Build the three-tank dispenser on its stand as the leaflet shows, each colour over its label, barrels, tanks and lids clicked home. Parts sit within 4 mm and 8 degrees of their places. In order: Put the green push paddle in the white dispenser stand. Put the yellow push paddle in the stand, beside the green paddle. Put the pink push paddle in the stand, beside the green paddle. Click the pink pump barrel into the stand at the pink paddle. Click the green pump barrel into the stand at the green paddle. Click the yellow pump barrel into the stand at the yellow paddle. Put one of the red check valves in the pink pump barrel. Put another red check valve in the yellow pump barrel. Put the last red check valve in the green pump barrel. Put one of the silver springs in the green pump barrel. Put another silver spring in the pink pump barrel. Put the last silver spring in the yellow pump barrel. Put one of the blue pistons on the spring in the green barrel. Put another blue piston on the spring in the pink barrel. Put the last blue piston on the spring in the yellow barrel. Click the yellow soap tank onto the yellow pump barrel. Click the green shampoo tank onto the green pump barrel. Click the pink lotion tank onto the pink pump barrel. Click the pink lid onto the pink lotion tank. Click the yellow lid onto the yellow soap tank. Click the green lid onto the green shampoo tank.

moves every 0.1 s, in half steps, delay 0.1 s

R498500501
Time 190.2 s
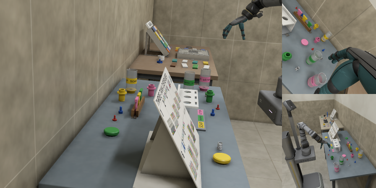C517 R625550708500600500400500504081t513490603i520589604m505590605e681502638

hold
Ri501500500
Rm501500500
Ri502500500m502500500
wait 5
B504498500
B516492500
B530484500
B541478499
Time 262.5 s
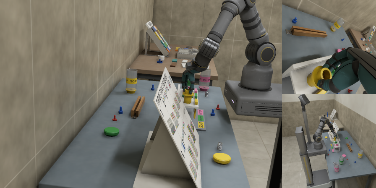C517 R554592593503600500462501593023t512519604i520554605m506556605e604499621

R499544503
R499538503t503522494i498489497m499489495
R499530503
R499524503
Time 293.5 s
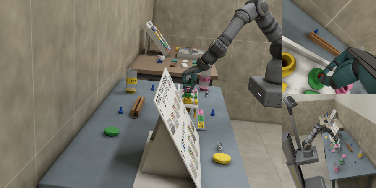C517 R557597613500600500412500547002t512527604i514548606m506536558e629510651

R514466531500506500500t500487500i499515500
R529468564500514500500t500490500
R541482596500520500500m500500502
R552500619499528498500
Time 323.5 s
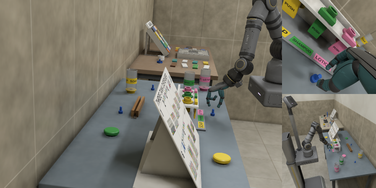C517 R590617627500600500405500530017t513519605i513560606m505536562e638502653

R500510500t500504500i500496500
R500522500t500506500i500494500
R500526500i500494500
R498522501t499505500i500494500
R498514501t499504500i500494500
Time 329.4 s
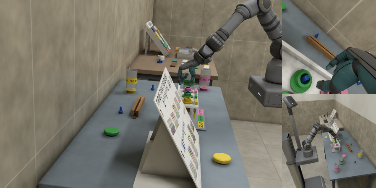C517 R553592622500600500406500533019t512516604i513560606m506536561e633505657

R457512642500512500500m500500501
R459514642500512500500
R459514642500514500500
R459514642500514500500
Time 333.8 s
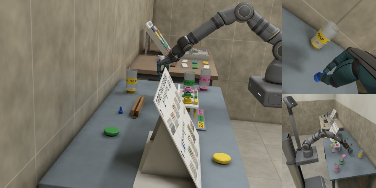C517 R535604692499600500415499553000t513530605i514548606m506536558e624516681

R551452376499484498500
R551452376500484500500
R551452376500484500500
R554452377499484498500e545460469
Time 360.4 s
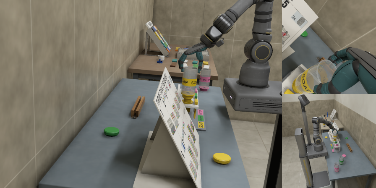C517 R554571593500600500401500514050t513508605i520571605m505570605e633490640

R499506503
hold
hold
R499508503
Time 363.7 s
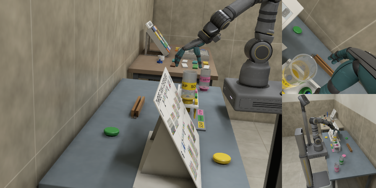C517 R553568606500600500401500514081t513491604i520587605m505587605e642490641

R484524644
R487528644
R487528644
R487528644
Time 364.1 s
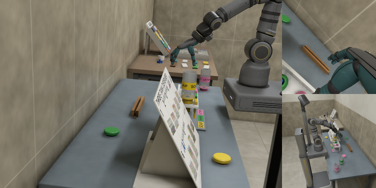C517 R550572630500600500401500514081t513492604i520586605m505587605e646490644

R487528644
R490528643
R495528645
R503528646
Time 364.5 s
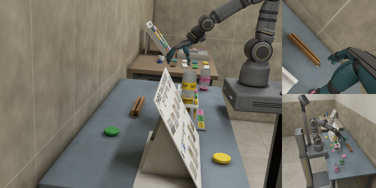C517 R548576653500600499401500514081t513492604i520586605m505587605e642490648

R512528646
R524530645
R538530641502500499500
R556528633
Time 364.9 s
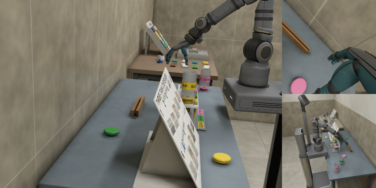C517 R550581677500600499401500513081t513492604i520586605m505587605e637490653

R570524624
R583526614
R588532603
R576544580
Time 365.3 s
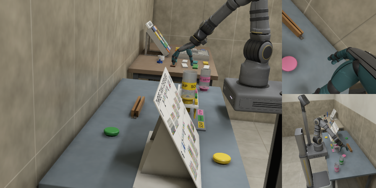C517 R561586697501600499401501513081t513492604i520586605m505587605e626491649

R554550557501500502500
R530540532
hold
R504508505
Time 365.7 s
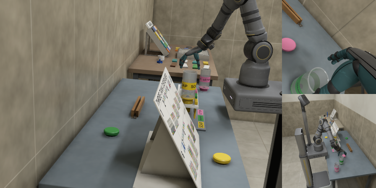C517 R571593708500600500401500513081t513492604i520586605m505587605e612495651

hold
hold
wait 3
R499500498
hold
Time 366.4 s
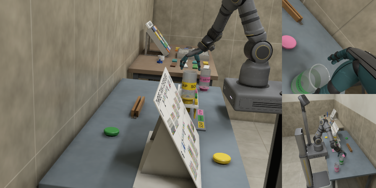C517 R572594709500600500401500513081t513492604i520586605m505587605e611495652

hold
hold
R500518500t500505501i500498500m500498500
R500536500t500508501i500496500m500495500
R500544500i500496500
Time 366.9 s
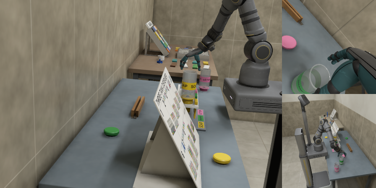C517 R572595709499600500401500513080t513493604i520586605m505586605e611495652

R500538500t500505500i500496500m500495500
R500522500t500504500i500495500m500495500
Rt500503500m501495500
Rt500504500i500496500m501495500
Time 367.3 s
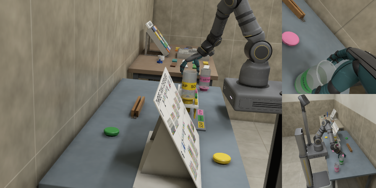C517 R572601708500600500401500513066t513501605i520580606m505580605e605498654

Rt500504500i500496500m500495500
Rt500504500i500496500m500495500
Rt500504500i500496500m500495500
Rt500504500i500496500m500495500
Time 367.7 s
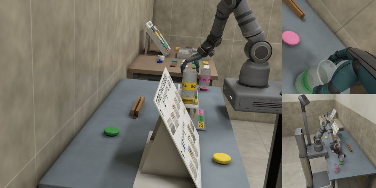C517 R572601708500600500401500513057t513505605i520575605m505574605e605499654

R498496501t500499500i500496500m500501500
R495472498500502500500t500504500i500498500m500498500
R488444492t501518499i499493500m500492499
R466426474500506500500t502531495i499487499m500485497
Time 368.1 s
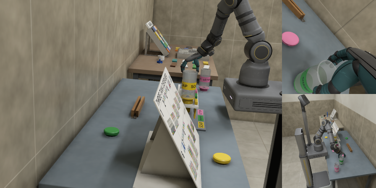C517 R572599708500600500401500514054t513506605i520572605m505573606e606498654

R442424454500508500500t502533493i499484498m499484496e599462471
R419436433500510500500t502533492i499482498m499482496
R412450422500510500500
R422462415499510498500m500482496
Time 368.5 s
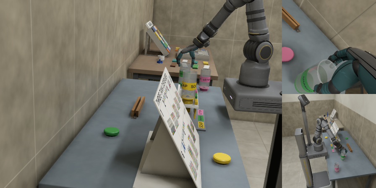C517 R562587700500600500402500518050t513509605i521571605m505571605e621492649

R437464414500510500500
R451460412499510503500
R464454406500510504500
R475452397500510504500
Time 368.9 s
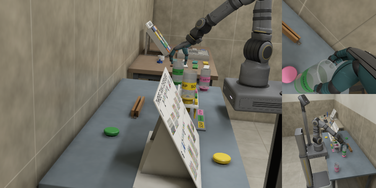C517 R552582686501600499403501523050t513508605i521571605m505571605e634490654

R485452386501512502500
R495452377500512500500
R502452374500514500500
R510454372500514500500
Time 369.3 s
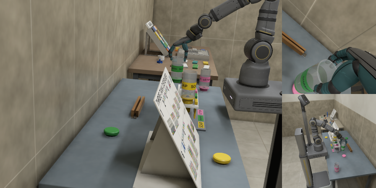C517 R550574667500600500405500530050t513508605i521571605m505571605e643490649

R512454372500514500500
R515452373500514500500
R516452372500512500500
R518454371497512499500
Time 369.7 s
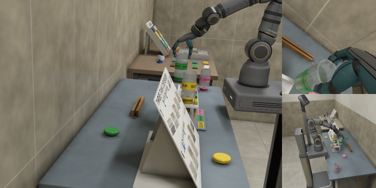C517 R552566646499600501407499537050t513508605i521571605m505571605e650491644

R517460369497510499500
R518470371497510499500
R516498381499510498500
R515526397499508498500
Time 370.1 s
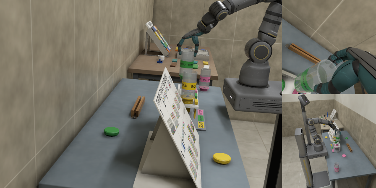C517 R555560624499600500410499543050t513508605i521571605m505571605e652492642

R508552430500506500500
R503562463498504501500
R500550487
hold
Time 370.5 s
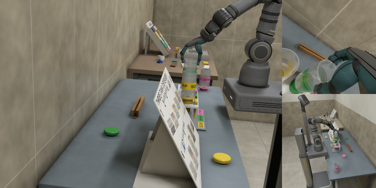C517 R557568613499600501412499547050t513508605i521571605m505571605e645490640

R500510500
hold
R499500503
hold
hold
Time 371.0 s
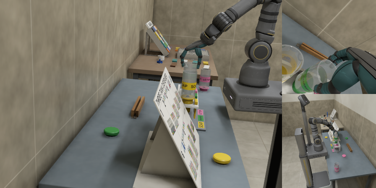C517 R557570613499600500412499547050t513508605i521571605m505571605e643490640

hold
R498498505
hold
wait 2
R498500501
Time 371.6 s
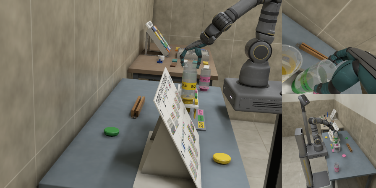C517 R557570613499600500412499547050t513508605i521571605m505571605e643490640

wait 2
R498500501501500497500
R500500500503500497500
R500504500503500497500
R500508500
R498510501
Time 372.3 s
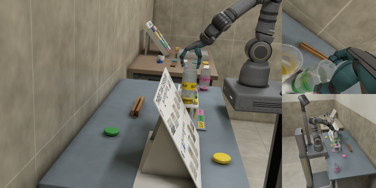C517 R557570613501600501412500547050t513508605i521571605m505571605e642490640

R499512503
R499510503
Ri497482498m500483496
R498502501
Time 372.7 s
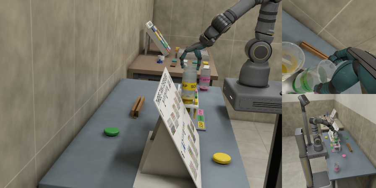C517 R557572613501600501412500547050t513508605i521571605m505571605e641490640

hold
hold
hold
R499508503
R499516503
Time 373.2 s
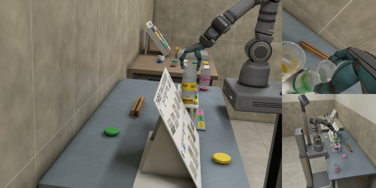C517 R557572613501600501412500547050t513508605i519571605m505571605e640490640

R499522503
R498522501
R498520501
R501524502
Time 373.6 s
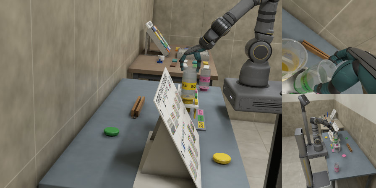C517 R557575613501600501412500547050t513508605i519571605m505571605e638490640

R501524502
R499520503501500497500
R499510503
R501500502
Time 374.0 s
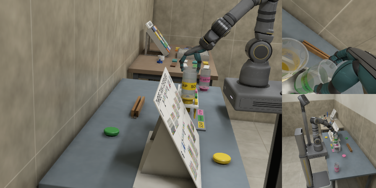C517 R557575613500600501412500547050t513508604i519571605m505571605e638490640

R501496502
R501496502
R499496503
hold
